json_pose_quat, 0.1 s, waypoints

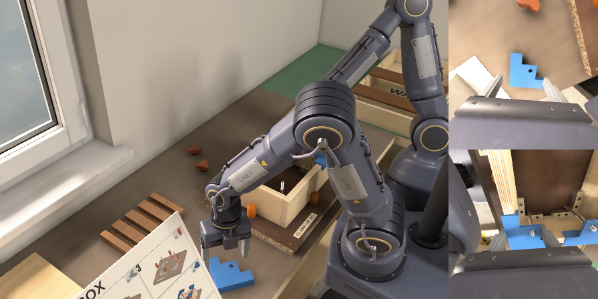R 323 -95 112, 0 -21 -98, 100 -1 0, 69. L 343 350 63, 0 0 -100, -58 -82 0, 87. Base. Camera -67 907 908, 48 -64 -60, -80 -60 1
{"right": {"position": [0.323, -0.095, 0.112], "rotation": [0.077, 0.705, 0.701, -0.075], "gripper": 0.069}, "left": {"position": [0.343, 0.350, 0.063], "rotation": [0.001, 0.953, -0.304, 0.001], "gripper": 0.087}, "base": [0.000, 0.000, 0.000]}

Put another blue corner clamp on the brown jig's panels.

{"right": {"rotation": [0.075, 0.702, 0.704, -0.076], "gripper": 0.081}, "left": {"position": [0.343, 0.349, 0.063]}}
